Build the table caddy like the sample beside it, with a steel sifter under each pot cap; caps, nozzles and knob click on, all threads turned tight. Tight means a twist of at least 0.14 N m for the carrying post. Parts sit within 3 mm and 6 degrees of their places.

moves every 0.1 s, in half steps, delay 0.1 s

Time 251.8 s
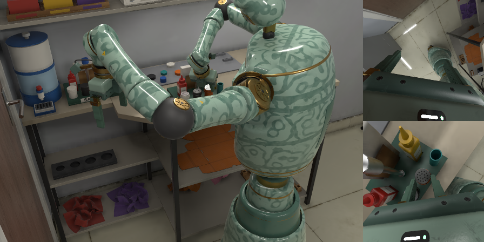C534 R523705615520587544592500460037e543626649 L447645473500600500539500592110e493615422

hold
R501502502500500500510
R501502502500500500507
R501496502
R500480500
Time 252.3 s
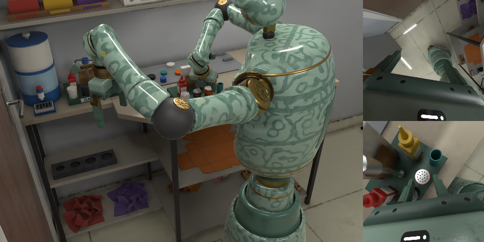C534 R523705615520587544592500460044e543627649 L447645473500600500539500592110e493615422

R498460501
R495434510500498500500
R490412522502494499500
R487404532502492499500
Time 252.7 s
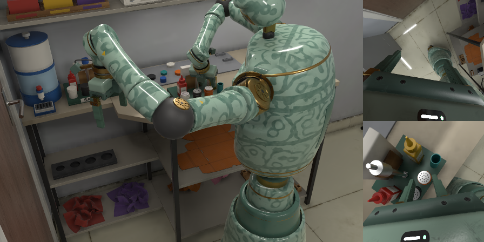C534 R523697616519587544592500460044e546620650 L447645473500600500539500592110e493615422

R484406538502492499500e543450509
R473426556503488498500
R464452576505482497500
R461490590505478497500
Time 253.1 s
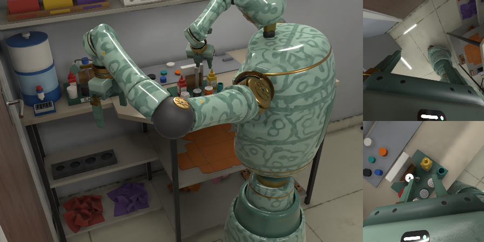C534 R519679625516587547594500467044e555610652 L447645473500600500539500592110e493614422

R459516593506478499500
R458530596506478499500
R458534596506476499512
R460538595507476500500
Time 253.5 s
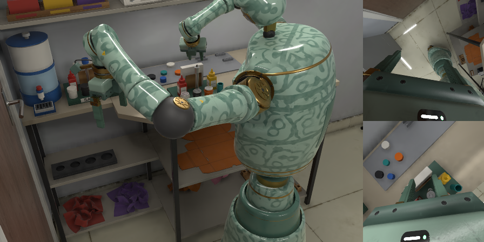C534 R510679644510585552598499482044e561618658 L447645473500600500539500592110e493614422

R459540593507478500500
R459542591506478501500
R459544591506478501500
R459546591506478501500
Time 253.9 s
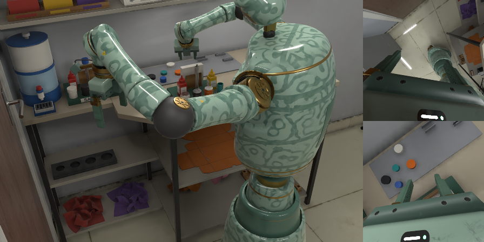C534 R501687663502583556600499498056e565631662 L447645473500600500539500592110e493614422

R459546591506478501500
R458546589507476503500
R458544589507476503500
R458544589507476503500
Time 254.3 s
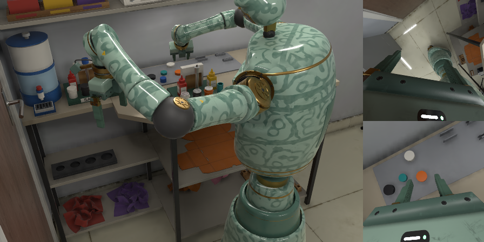C534 R492696682493581559599499513056e566640662 L447645473500600500539500592110e493614422

R458544589507478503500
R457544587505478504500
R460542581504478502500
R470538558504482502500
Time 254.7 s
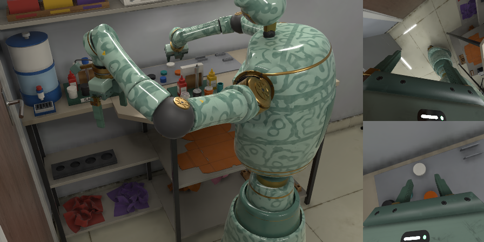C534 R482705701483578560596500528056e563646660 L447645473500600500539500592110e493614422

R481530535504490502500
R491518515
R498508504501498502500
hold
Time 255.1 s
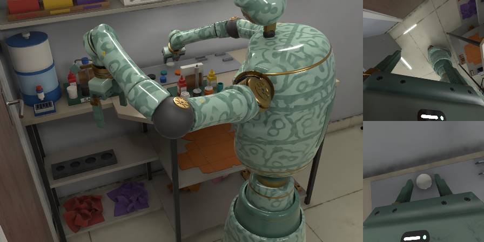C534 R478712710478577560593500535056e558650658 L447645473500600500539500592110e493614422

hold
hold
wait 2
R499500498
hold
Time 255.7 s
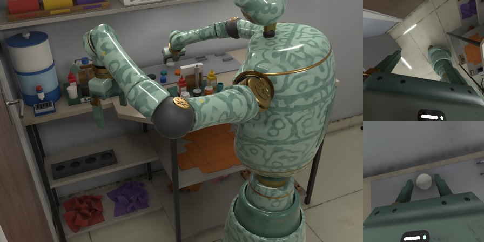C534 R478712710477577560593500536056e558650658 L447645473500600500539500592110e493614422

hold
hold
R502510499
R502520499
R502524499
